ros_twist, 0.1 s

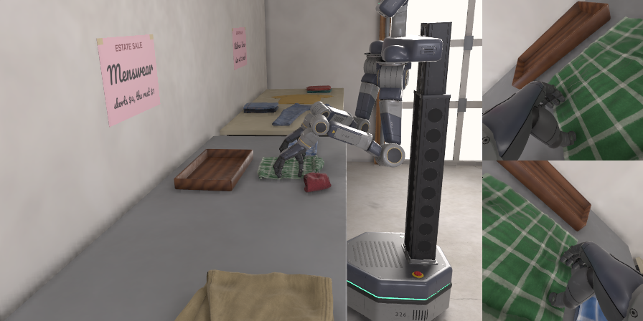R 473 80 775, 2 0 -100, 100 -2 2, 64, tips 14 7 124, 21 86 126, 4 86 125, -13 86 122, -27 88 110. L 478 313 775, 2 0 -100, -100 2 -2, 63, tips 14 -8 124, 21 -86 125, 4 -86 125, -13 -87 122, -27 -88 110. Base. Camera 389 1973 1357, 16 -94 -30, -99 -15 -5

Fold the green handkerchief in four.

right_twist: {linear: {x: 0.013, y: -0.004, z: 0.006}, angular: {x: 0.00, y: 0.00, z: 0.00}}
right_gripper: {position: 0.047}
right_thumb: {thumb_x: -0.001, thumb_y: -0.031, thumb_z: -0.001}
right_index: {index_x: 0.000, index_y: -0.010, index_z: 0.000}
right_middle: {middle_x: 0.000, middle_y: -0.010, middle_z: 0.000}
right_ring: {ring_x: 0.000, ring_y: 0.032, ring_z: 0.000}
right_little: {little_x: 0.002, little_y: 0.025, little_z: 0.003}
left_twist: {linear: {x: 0.000, y: 0.000, z: 0.000}, angular: {x: 0.00, y: 0.00, z: 0.00}}
left_gripper: {position: 0.061}
left_thumb: {thumb_x: 0.006, thumb_y: -0.025, thumb_z: -0.003}
left_index: {index_x: 0.000, index_y: 0.000, index_z: 0.000}
left_middle: {middle_x: 0.000, middle_y: -0.009, middle_z: 0.010}
left_ring: {ring_x: -0.001, ring_y: 0.037, ring_z: 0.000}
left_little: {little_x: 0.001, little_y: 0.042, little_z: 0.010}
cmd_vel: {linear: {x: 0.000, y: 0.000}, angular: {z: 0.00}}
